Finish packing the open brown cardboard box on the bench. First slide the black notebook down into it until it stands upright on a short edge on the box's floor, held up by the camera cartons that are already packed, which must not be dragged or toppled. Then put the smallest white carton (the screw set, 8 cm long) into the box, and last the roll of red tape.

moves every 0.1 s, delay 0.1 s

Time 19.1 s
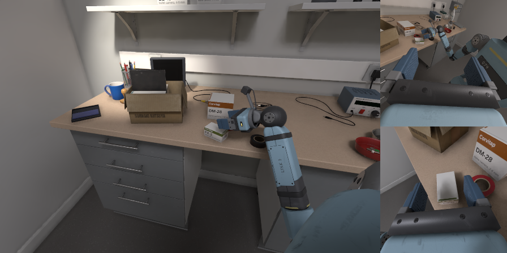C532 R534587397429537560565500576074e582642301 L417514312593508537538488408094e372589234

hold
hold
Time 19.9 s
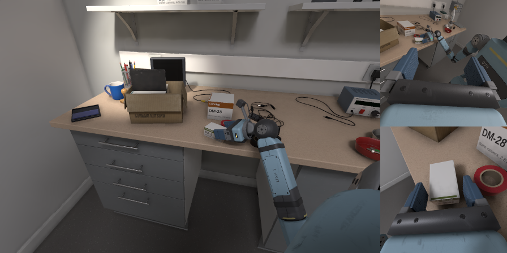C532 R532601399429537560564500576068e580644294 L417514312593508537538488408094e372589234

R500509500500500500497
hold
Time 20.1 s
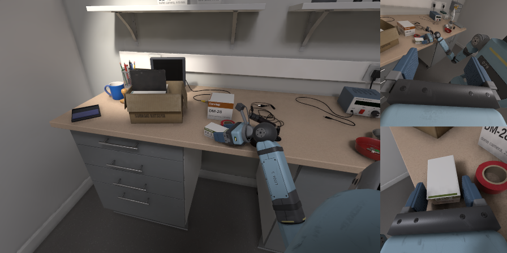C532 R532603399429537560564500576065e579645292 L417514312593508537538488408094e372589234

R500500500500500500497
hold
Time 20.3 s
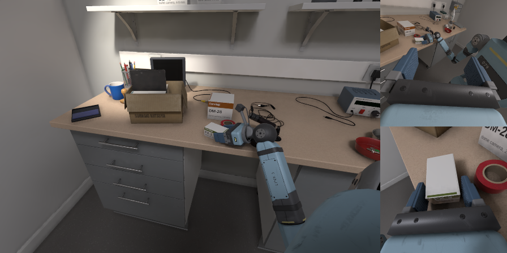C532 R532603399429537560564500576062e579645292 L417514312593508537538488408094e372589234

R500500500500500500497
hold
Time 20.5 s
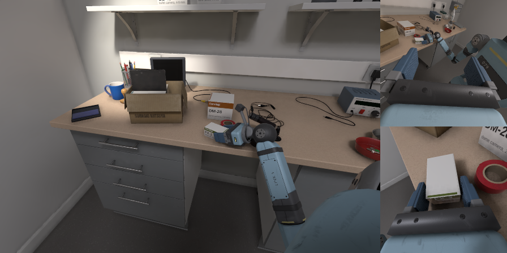C532 R532603399429537560564500576059e579645292 L417514312593508537538488408094e372589234

R500500500500500500497
hold
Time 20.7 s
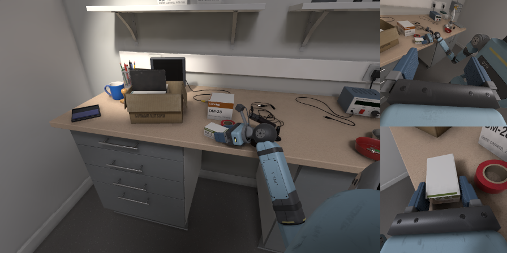C532 R532603399429537560564500576056e579645292 L417514312593508537538488408094e372589234

R500500500500500500497
hold
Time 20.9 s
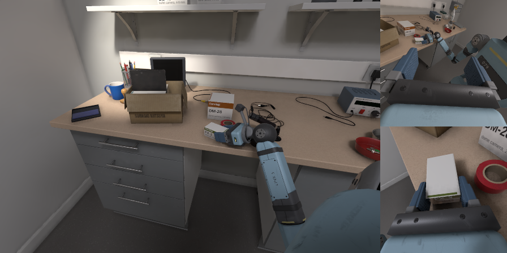C532 R532603399429537560564500577054e579645292 L417514312593508537538488408094e372589234

R500500500500500500497
hold
R500500500500500500497
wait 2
R500498500
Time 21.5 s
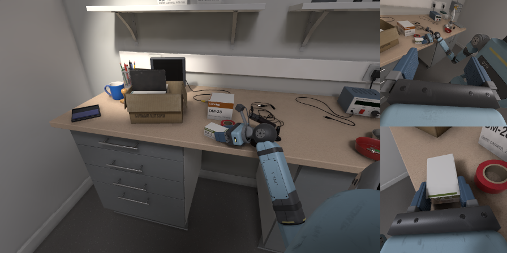C532 R532603399429537560564500576053e579645292 L417514312593508537538488408094e372589234

R501487499
R502473498
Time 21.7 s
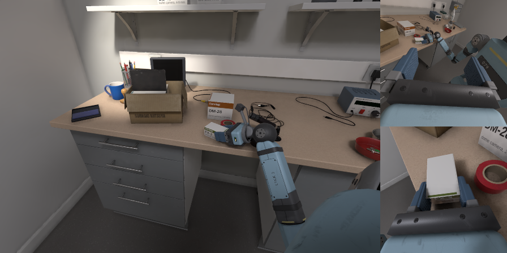C532 R532601399429537560564500576053e580644293 L417514312593508537538488408094e372589234

R502463499498501500500
R499458501494503501500e498490536
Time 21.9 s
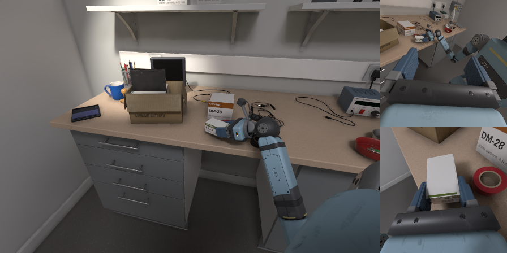C532 R533593399429538560565501576053e581643299 L417514312593508537538488408094e372589234

R492461507486507503500
R485467513478511505500
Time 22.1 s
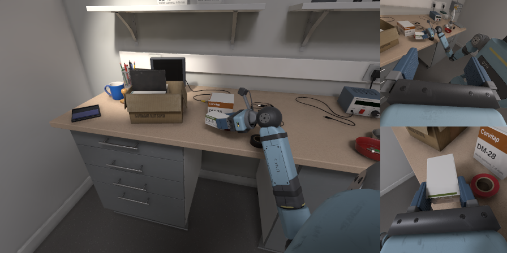C532 R531584400431542559568510572053e579640309 L417514312593508537538488408094e372589234

R482473516474514506500
R481478516472515507500
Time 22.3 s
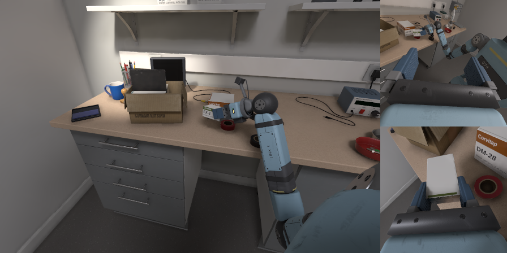C532 R527578403435551557575526561053e575635320 L417514313593508537538488408094e372589234

R480480516472516507500e491471546
R480481517473517505500e512464545
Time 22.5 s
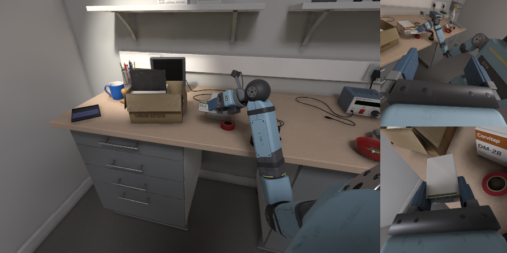C532 R523574407439559553579542544053e573629331 L417514312593508537538488408094e372589234

R481481517474518505500e519458544
R480482517475519505500e517456541
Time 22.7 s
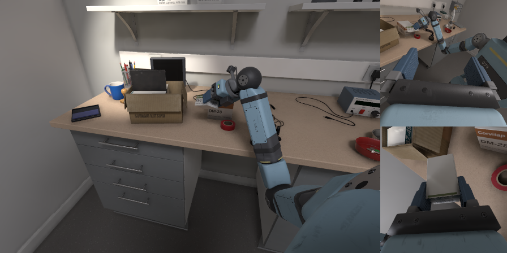C532 R518570411444567548582552524053e577620341 L417514312593508537538488408094e372589234

R480482516475521504500e513454539
R480483516475522503500e508452536
